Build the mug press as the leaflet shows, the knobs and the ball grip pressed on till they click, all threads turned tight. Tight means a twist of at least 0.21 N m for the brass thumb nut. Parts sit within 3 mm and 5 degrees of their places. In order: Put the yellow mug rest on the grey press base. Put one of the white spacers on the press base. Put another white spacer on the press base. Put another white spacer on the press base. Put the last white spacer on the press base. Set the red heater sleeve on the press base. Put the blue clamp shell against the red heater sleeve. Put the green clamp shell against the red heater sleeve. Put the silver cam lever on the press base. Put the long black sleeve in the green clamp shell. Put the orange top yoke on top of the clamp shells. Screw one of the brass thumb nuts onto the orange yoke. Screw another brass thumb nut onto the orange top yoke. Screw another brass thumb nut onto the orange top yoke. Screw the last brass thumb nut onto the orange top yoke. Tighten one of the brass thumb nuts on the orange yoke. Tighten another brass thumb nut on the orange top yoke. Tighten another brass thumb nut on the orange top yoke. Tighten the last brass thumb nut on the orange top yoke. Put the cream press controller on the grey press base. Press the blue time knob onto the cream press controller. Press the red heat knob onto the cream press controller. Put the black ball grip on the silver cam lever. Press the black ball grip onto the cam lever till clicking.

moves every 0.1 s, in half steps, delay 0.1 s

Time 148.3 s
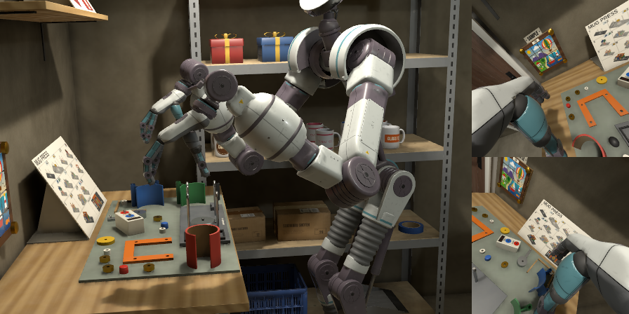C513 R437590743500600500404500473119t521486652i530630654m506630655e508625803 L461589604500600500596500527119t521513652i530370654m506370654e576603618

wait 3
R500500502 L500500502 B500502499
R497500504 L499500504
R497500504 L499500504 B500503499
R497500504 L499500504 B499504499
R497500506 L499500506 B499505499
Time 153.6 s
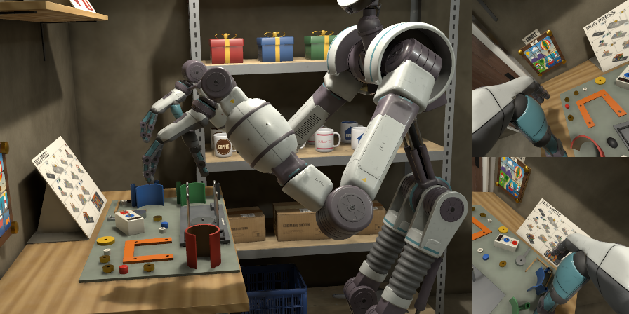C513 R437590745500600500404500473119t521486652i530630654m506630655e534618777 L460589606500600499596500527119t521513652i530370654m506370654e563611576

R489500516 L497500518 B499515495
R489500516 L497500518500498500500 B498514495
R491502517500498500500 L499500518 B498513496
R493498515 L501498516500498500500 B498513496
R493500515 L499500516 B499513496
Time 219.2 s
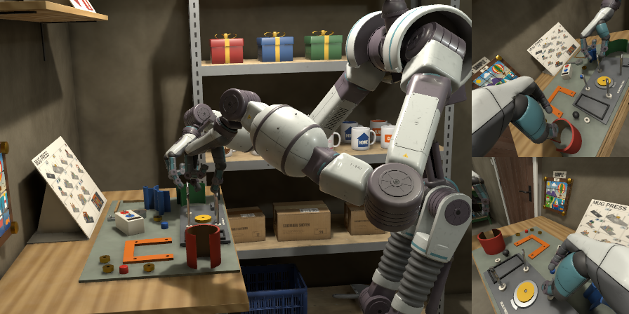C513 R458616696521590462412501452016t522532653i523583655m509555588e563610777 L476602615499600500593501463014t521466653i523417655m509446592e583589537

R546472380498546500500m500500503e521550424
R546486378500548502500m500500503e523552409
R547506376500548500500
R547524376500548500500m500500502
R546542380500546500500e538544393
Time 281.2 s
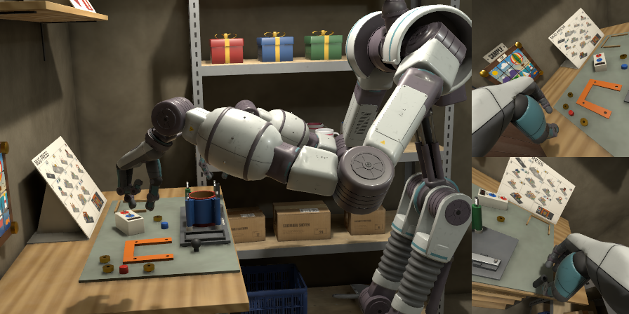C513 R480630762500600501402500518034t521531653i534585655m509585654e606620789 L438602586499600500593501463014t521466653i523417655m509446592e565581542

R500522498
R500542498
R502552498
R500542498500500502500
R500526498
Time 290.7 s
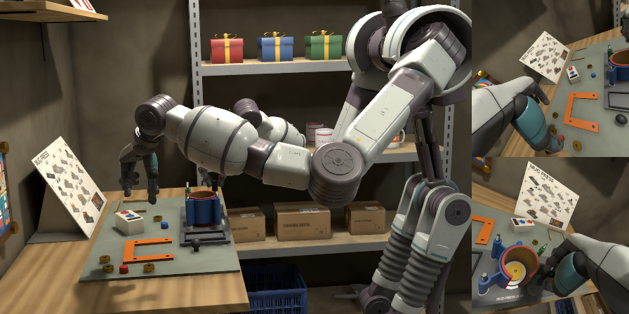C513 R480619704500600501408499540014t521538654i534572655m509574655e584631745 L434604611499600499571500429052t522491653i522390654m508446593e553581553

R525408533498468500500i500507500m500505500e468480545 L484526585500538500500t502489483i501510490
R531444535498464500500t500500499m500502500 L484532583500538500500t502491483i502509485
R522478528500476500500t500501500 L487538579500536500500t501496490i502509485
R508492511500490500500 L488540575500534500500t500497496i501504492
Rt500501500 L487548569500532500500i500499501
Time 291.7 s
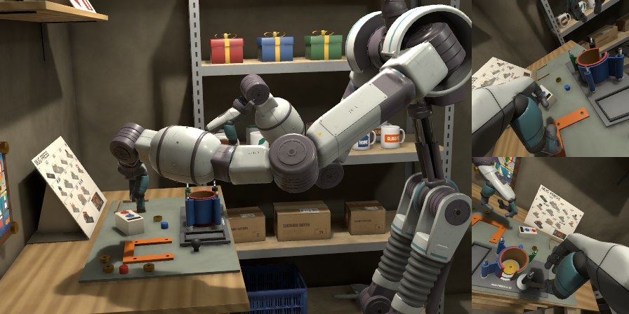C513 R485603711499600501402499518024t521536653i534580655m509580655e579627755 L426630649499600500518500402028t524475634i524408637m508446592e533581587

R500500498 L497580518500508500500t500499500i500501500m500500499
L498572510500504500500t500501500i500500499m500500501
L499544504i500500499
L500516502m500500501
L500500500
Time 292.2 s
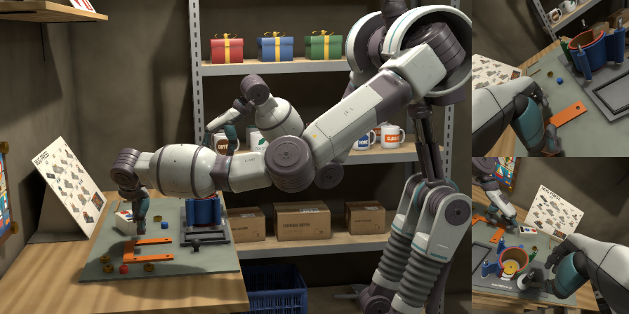C513 R485603711499600501402499518024t521536653i534580655m509580655e579627754 L426644652499600500514500401027t524475633i525409635m508446593e532583594

hold
hold
hold
R500500502
hold
R500500502
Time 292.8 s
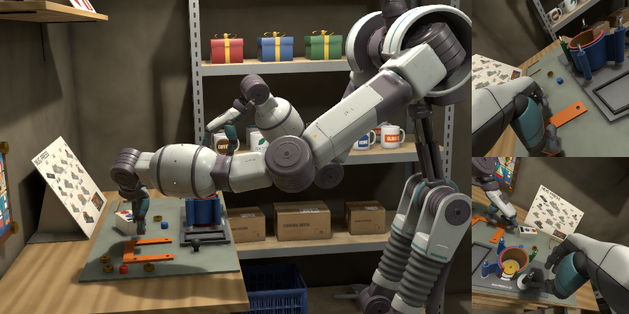C513 R485603711499600501402499518024t521536653i534580655m509580655e579627754 L426644652499600500514500401027t524475633i525409635m508446593e532584594

hold
hold
hold
L500524502
L502546502500502500500
L502560502
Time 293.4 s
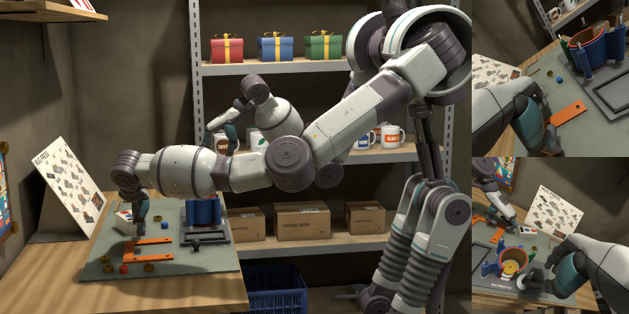C513 R485603711499600501402499518024t521536653i534580655m509580655e579627755 L426647652499600500514500401027t524475633i525409635m508446593e532584594

L498550500500500502500
L498528500
L502512500
L502504498
Li500500501
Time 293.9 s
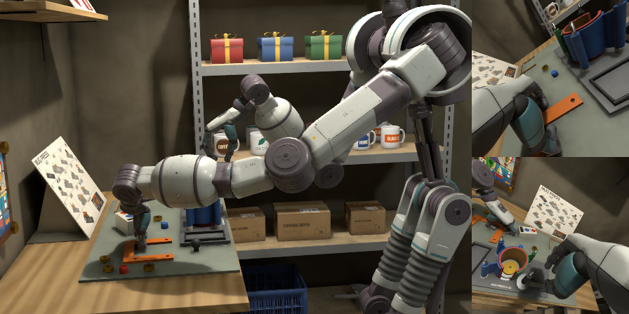C513 R485603711499600501402499518024t521536653i534580655m509580655e579627755 L426655652498600500514500401027t524475633i525409634m508446593e533585598

Lt500498500i500501501
Lt500495500i500504501
hold
Lt500496500i500504501
Li500505500
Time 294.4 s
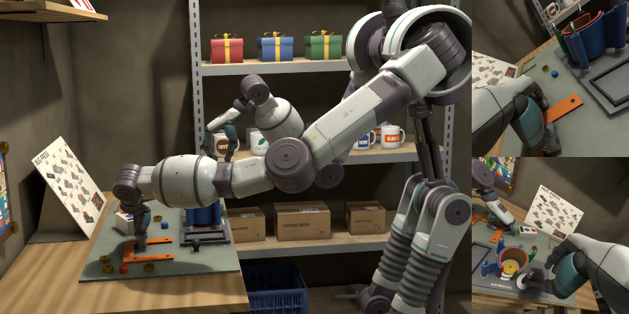C513 R485603711499600501402499518024t521536653i534580655m509580655e579627755 L426655653498600500514501401021t524470633i525412635m508446593e533586598

Lt500498500
Lt500498500i500505500
Lt500498500i500504501
Lt500498500i500504501
Lt500501500i500504501
Lt500503500i501505500
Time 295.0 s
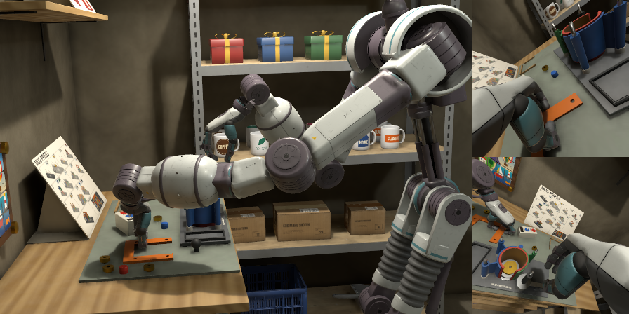C513 R485603711499600501402499518024t521536653i534580655m509580655e579627755 L426655653498600500514501401016t524468633i526417635m508446593e533586598

Lt500499499i500502499
Lt501492497i501507497m500500497
Lt501486495i502511495m500501496
L499500496500500500500t501486496i502513495m500500496
L499492496506500501500i502514495m500500496
L499482496510500502500t501486495m500500496
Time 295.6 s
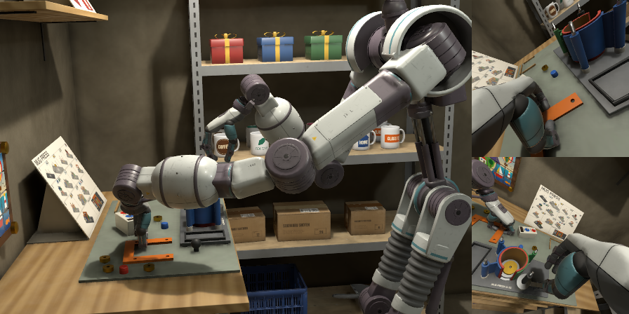C513 R485603711499600501402499518024t521536653i534580655m509580655e579627755 L426655652499600500514500401013t524466632i526419634m509446589e533586598

L501476496514500502500t502485495i503515494m500500496
L500474498516500503500m500500496e507502483
L503478496518500501500e507502483
L501480494516500503500t501485493m500500496
L501482494516500503500
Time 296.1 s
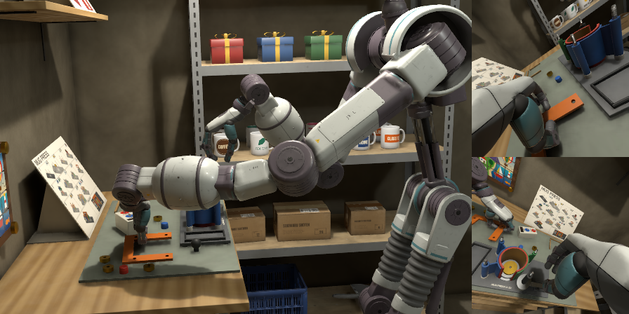C513 R485603711499600501402499518024t521536653i534580655m509580655e579627755 L426650652497599512513512402013t525466634i527420635m509446583e535587594

L503484494516502503500
L513486494m500499498
L526494492504500499500
L540500490
L549500488
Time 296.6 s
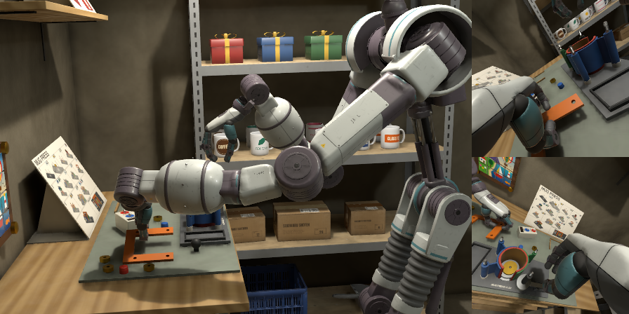C513 R485603711499600501402499518024t521536653i534580655m509580655e579627755 L429646650496597522513522403013t524466634i527420636m509445579e540591588

L557500489
L557500487
L557500487
L555500489
L555502489
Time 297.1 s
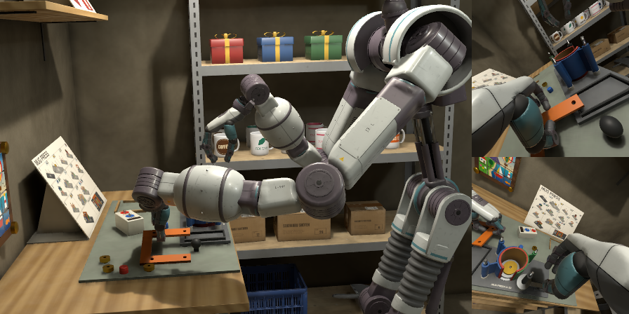C513 R485603711499600501402499518024t521536653i534580655m509580655e579627755 L444646647495598522513522403013t523466634i527420636m509445579e553600577

L553502488
L546500489
L538500492
L521506497496500499500
L506514501490500498500
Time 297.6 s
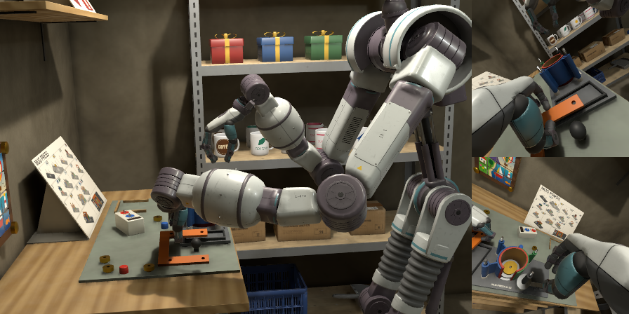C513 R485603711499600501402499518024t521536653i534580655m509580655e579627755 L455646645496598522513522403013t523465633i527419636m509445579e562604571

L497510504
hold
hold
hold
Lt502489496i501511495
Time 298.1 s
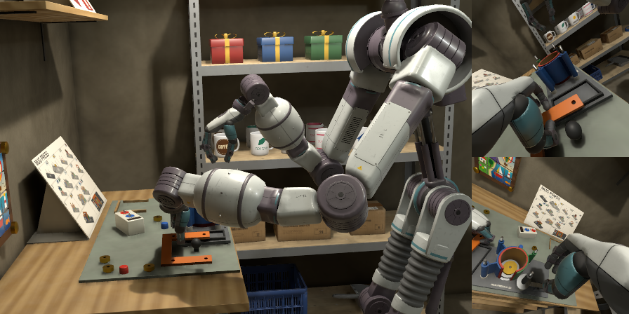C513 R485603711499600501402499518024t521536653i534580655m509580655e579627755 L455648645496598518513518402013t524465633i527419636m509445579e561603571

Lt501496499i500504499
L502498500t500501500i500499500
L502492500
L500472500t500501500
L500450500t500502500i500498500
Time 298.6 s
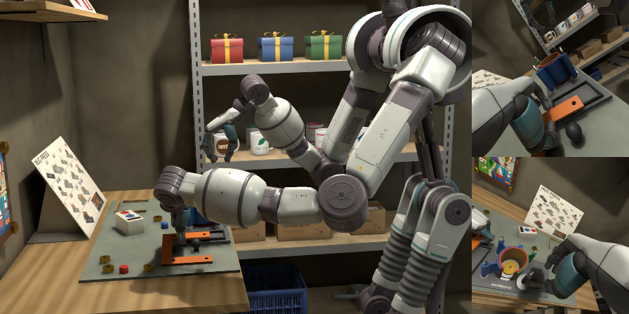C513 R485603711499600501402499518024t521536653i534580655m509580655e579627755 L456647645496598518513518403014t524466634i527419636m509445579e561603571

L498426500t500504500i499496500m500501503e485476479
L500418500t500507500i499493499m500500507
L500418502i499493499m500502509
L500434500m500501509
L500462500i499498500m500500506
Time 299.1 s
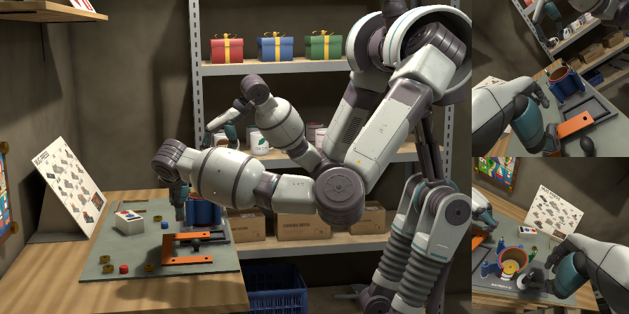C513 R485603711499600501402499518024t521536653i534580655m509580655e579627755 L455627645496598517513518402025t524474634i525410635m509447588e558597566

Lm500499504
hold
hold
Lm500500501
Lt501503504i500496506m500500505
Lt501512514i501483516m499494527
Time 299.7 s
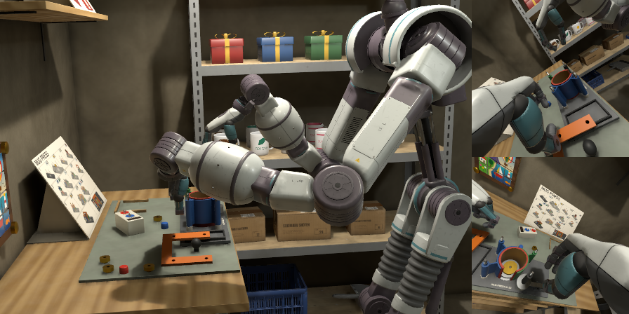C513 R485603711499600501402499518024t521536653i534580655m509580655e579627755 L455625645496598518513518403025t524474634i525410635m509446592e557597566

Lt500527519i504470518m498465553
Lt501534513i505471511m498435553
Lt498526504i507481502m499439530
Lt497513499i506492499m503458507
Lt497504499m503481500
